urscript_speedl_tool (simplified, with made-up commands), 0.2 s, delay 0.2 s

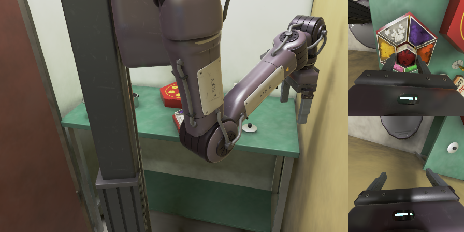R 303 393 692, 0 100 0, -5 0 100, 110. L 67 557 1039, 0 100 0, 29 0 96, 55. Base. Camera 642, -3 50 86, 100 5 0

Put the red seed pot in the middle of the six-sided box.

right: speedl(in_tool([0.000, 0.000, 0.000, 0.00, 0.00, 0.00]), a=5)
right: rq_move(0)
left: speedl(in_tool([0.003, -0.001, 0.053, 0.00, 0.00, 0.00]), a=5)
left: rq_move(136)
set_base([0.000, 0.000, 0.00])
